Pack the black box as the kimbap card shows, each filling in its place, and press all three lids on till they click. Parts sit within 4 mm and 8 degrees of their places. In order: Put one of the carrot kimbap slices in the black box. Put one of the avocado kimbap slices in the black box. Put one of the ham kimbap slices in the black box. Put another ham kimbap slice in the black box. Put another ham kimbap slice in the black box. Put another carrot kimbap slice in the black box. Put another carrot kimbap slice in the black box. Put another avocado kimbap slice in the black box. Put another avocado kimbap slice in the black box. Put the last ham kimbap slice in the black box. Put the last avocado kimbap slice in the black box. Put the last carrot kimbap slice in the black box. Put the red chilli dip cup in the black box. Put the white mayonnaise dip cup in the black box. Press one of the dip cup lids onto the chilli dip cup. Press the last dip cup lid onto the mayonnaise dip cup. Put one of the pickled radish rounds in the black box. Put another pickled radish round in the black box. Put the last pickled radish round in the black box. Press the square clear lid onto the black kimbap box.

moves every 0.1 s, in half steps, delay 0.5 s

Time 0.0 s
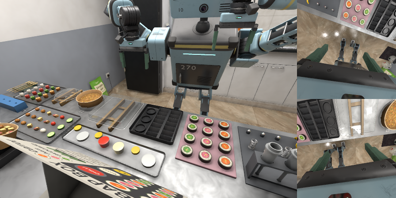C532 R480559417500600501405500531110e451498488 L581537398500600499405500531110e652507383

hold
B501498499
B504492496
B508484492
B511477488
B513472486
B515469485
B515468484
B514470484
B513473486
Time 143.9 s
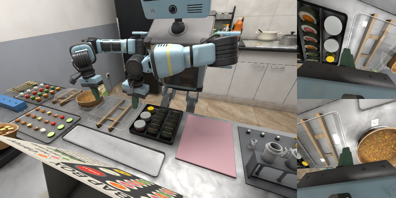C532 R426599410512599494409514540000e402544489 L478598388488599506409486539000e560532373

R506508497 L494508503
R512502495 L487502506
R511500497 L490500506
R508498498 L494498503
R506488497 L495488504
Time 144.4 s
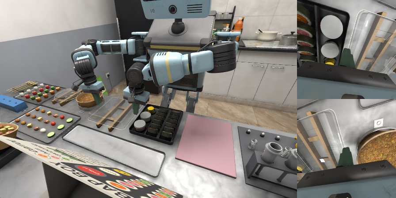C532 R426608411512599495409514540000e402547489 L478606387488599506409486540000e560537373

R506476497 L498476503
R517466494e501482491 L508464498
R532460489 L524458491
R556466480 L549468480e552472479
R577478471 L572480473e572472473
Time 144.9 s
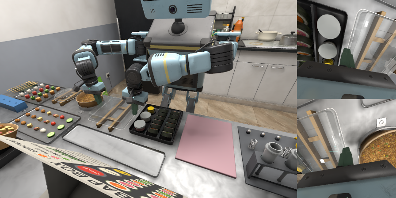C532 R428608410512599495409513540000e402547488 L477607388488599506409487540000e558538374

R587486466 L584486468
R590492465 L586490467
R589494467 L586492467
R588498468 L585496469
R585502466 L584500468
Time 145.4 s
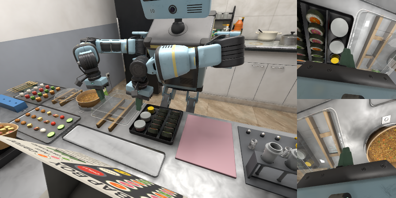C532 R436600407512599495409513540000e403543484 L485598385488599505409487540000e564532371

R582504467e532490433 L583504470e586502492
R580506470e536490435 L580506470e583500498
R576506473e535496440 L576504473e578500502
R557504478e530500453 L559502479
R537502485e519502472 L539502486
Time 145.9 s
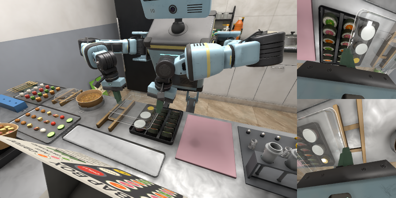C532 R460598397512599495409513540000e408541465 L508597376488599505409486540000e588530364

R518502492e511498485 L518502492
L505500499500498500500
hold
L500500500
L500502500
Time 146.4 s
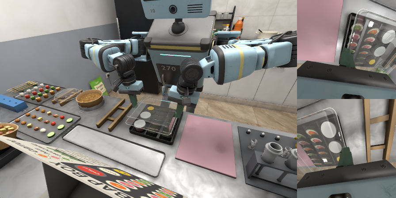C532 R479600390512599495409513540000e417539448 L527598368487599506410486540000e609530363

R500512500 L502514501
R499526502 L502526501
R499536502 L502536501
R497540501 L502540501
R500532500 L502532501
R500520500 L500520500
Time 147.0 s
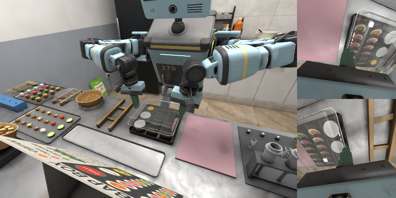C532 R481600389512599494409514540000e419539446 L529598368487599506409486539000e611531363

R502514501 L497514501
R501514498 L498514503
R502514497 L497514501
R504514498 L496516502
R504514498 L496516502
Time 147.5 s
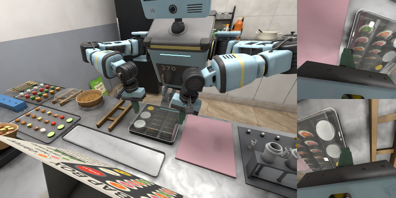C532 R480609390512599495409513540000e418544446 L529607368488599506409486539000e611535362

L496512502
R504504498 L496502502
R504496498 L496494502
R505488499 L496488502
R505484499 L494484503
